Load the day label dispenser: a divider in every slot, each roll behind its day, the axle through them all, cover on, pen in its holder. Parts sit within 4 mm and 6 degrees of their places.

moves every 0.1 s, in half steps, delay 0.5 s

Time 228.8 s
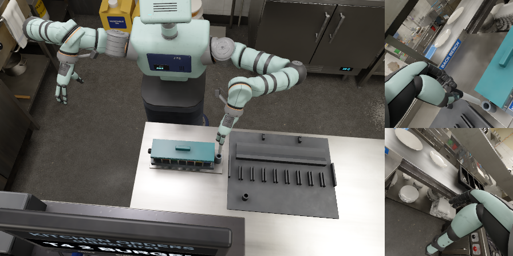C560 R395719413500600500456500410081t513490603i518589604m503590605e352707477 L527753387499600498536502593008t513470604i520450605m506450605e596731448

L501542503
L501538503501500498500
L501532503
L501524503500500500500
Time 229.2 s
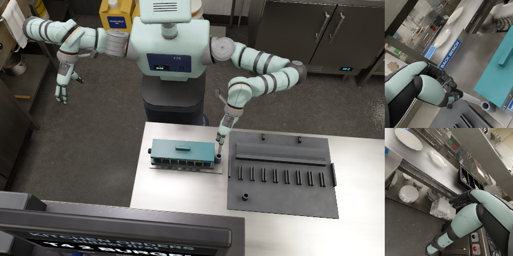C560 R395719414500600500456500410081t513490603i518589604m503590605e352707477 L527754387499600498536502593008t513470604i520450605m506450605e597731448

L500512504
hold
hold
hold
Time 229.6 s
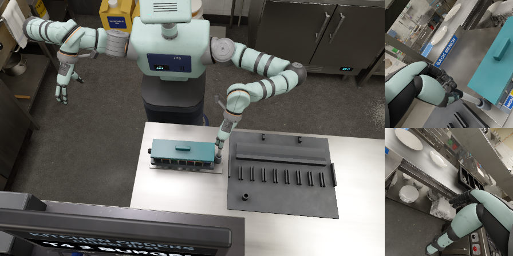C560 R395719414500600500456500410081t513490603i518589604m503590605e352707477 L527763388500600499536501593008t513470604i520450605m506450605e598734448

L500522500
L500546500
L501548503
L501540503t500492498i500504499m499504499
L499522502t500497500i500501500m500501500
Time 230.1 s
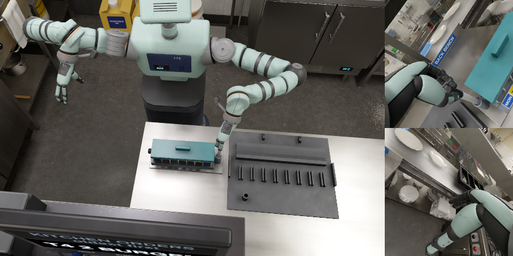C560 R395719414500600500456500410081t513490603i518589604m503590605e352707477 L527766388499600499536501593008t513470604i520450605m506450605e598736449

Lt500501500i500499500m500499500
L500498504t500501500i499499500
Lt500502500i500498500m500498500
Lt500502500i500497500m500497500
